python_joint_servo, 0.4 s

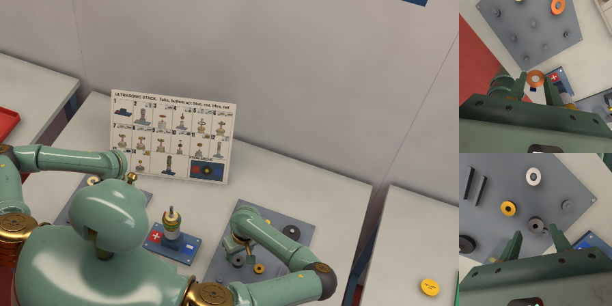R joints 73 50 -94 109 94 -89 43, 416 -227 60, 0 0 -100, -73 69 0, 56. L joints 76 44 -80 124 113 -116 -19, 384 164 171, 0 0 -100, 71 -71 0, 36. Torso joints 338. Base. Camera -391 -360 1641, 59 15 -79, 33 -94 7
right.servo_j([1.270, 0.864, -1.637, 1.902, 1.635, -1.556, 0.743])
right.gripper.move(0.056)
left.servo_j([1.323, 0.771, -1.395, 2.156, 1.972, -2.018, -0.331])
left.gripper.move(0.036)
torso.move(0.338)
base.move(0.000, 0.000, 0.000)

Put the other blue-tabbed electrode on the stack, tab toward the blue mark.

left.servo_j([1.583, 0.474, -1.499, 2.002, 2.147, -1.990, 0.254])
left.gripper.move(0.033)
base.move(0.000, 0.000, -0.001)
